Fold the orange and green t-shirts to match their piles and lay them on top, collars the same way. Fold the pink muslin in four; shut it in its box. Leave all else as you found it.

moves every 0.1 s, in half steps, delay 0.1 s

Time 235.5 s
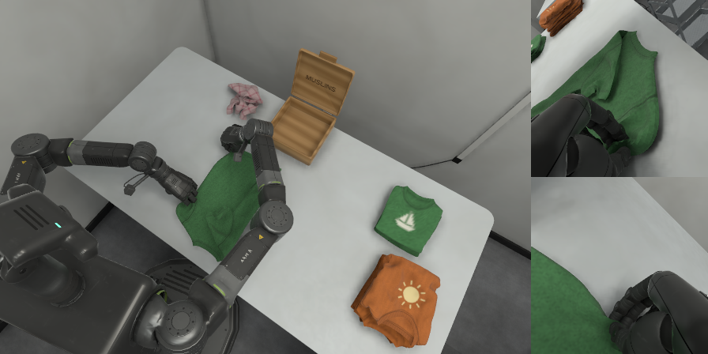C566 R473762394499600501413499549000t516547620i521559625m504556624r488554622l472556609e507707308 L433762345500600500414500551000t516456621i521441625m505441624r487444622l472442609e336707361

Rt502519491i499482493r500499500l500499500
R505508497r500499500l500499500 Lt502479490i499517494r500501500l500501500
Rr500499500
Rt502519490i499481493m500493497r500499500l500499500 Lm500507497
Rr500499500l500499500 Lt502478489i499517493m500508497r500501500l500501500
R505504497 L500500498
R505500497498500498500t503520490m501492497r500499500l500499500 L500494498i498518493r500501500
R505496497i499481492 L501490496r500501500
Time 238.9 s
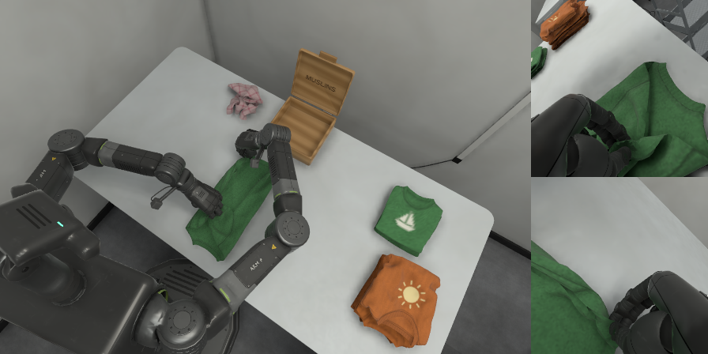C566 R487759386501600500413501549000t516547621i520559626m505555625r488551622l472553609e517706300 L456756332500600500414500551000t517455622i522441626m505441625r487448622l472446609e362707364

R508494492 L517494489
R508500494 L517500489
R510504494 L517504489
R510504494 L515504489
L510502492
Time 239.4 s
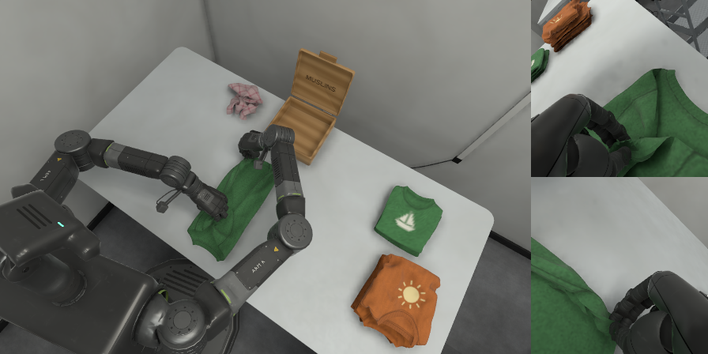C566 R490759384501600500413501549000t516547621i520559626m505555625r488551622l472553609e518706299 L461756329500600500414500551000t517455622i522441626m505441625r487448622l472446609e366707363

R501498496
R498496498500500500500 L498498498
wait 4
Rt503520489 Lt502478489i498518493l500499500
R498500498t501511495i500486495m500496498r500502500l500503500 L498498500500502500500t501487494i498513495m500506498r500498500l500497500
Rt499492502i501499499m499505500r500511500l499508500 L500498498t499506501i499500499m500497500r500490500l500490500
